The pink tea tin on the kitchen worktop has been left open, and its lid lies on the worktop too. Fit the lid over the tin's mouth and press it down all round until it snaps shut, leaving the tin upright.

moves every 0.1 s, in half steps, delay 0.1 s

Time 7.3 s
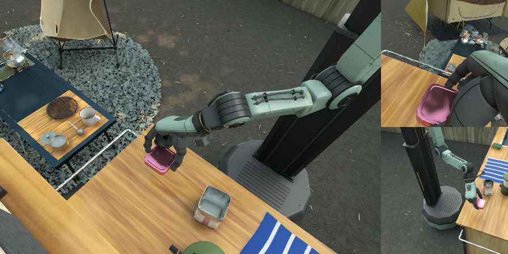C555 R494651328476590464417499555049t520509649i519604650m508552578r486550569e615613368

R572448469499490498500
R579462464499490498500
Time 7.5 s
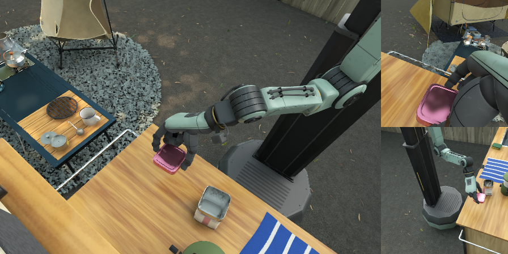C555 R502645325477590463415499552050t520509649i519604650m508553577r486551568e619614369

R584478462500490500500m500501499r500501499
R586492462500490500500
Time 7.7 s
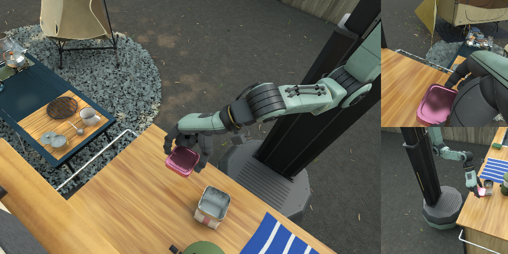C555 R511642321478590463413499549050t520509649i519604650m508553577r486551567e625614372

R583500465499490498500
R575504468499492498500
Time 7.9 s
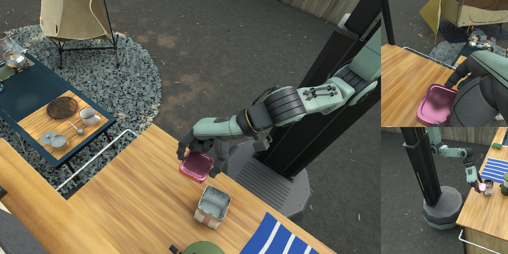C555 R521642317479590462411499546050t520509649i519604650m508554576r486552567e630614375

R564508472499494498500
R549506477
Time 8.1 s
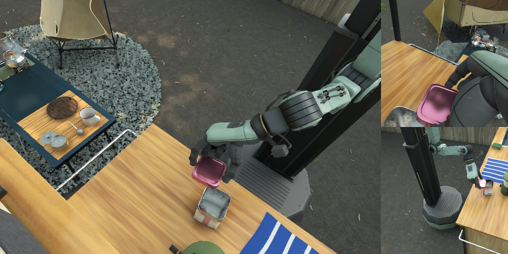C555 R529643313480590462410499544050t520509649i519604650m508554576r486552567e634614377

R526504488
R507502495
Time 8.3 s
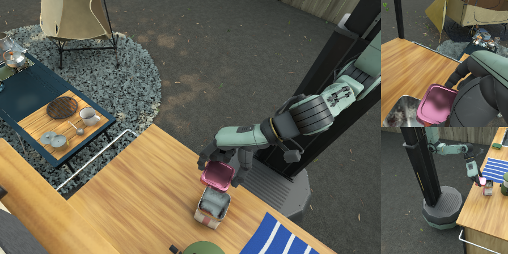C555 R531643312480590462410499544050t520509649i519604650m508554576r486552567e635614379

R500502500
hold
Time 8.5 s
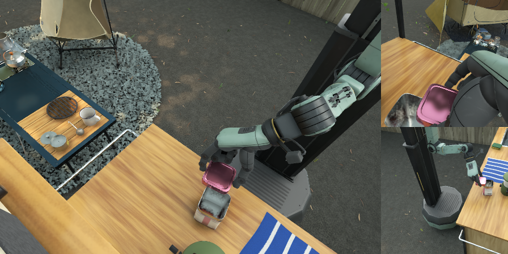C555 R531643312481590462410500544050t520509649i519604650m508554576r486552567e635614379

R500500496
R504502477497498503500
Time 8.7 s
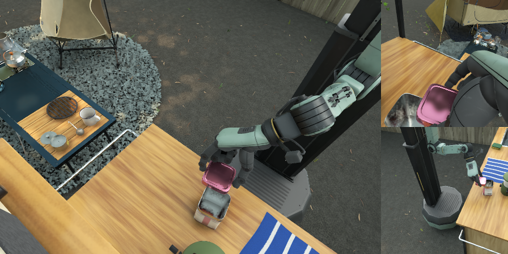C555 R531643311480590461410499544050t520509649i519604650m508554576r486552567e635614379

R505504457496498508500
R506508449496498512500
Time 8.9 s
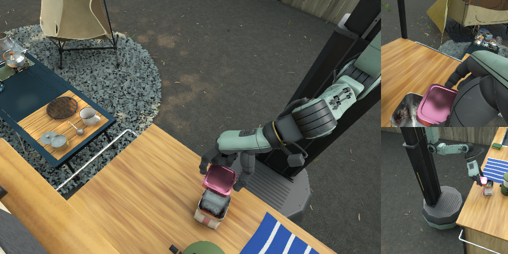C555 R532643307478589460410498543050t520509649i519604650m508554576r486552567e634614378

R505512449496498512500
R499516462496498508500
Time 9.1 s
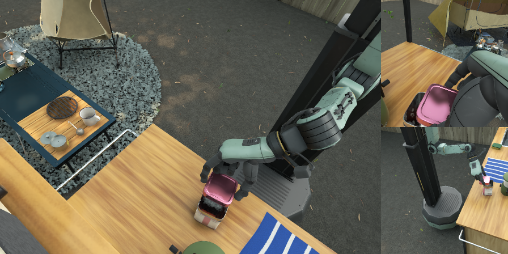C555 R532645302475588459410494543050t520509649i519604650m508554576r486552567e633614378

R495518474498500505500
R496518489
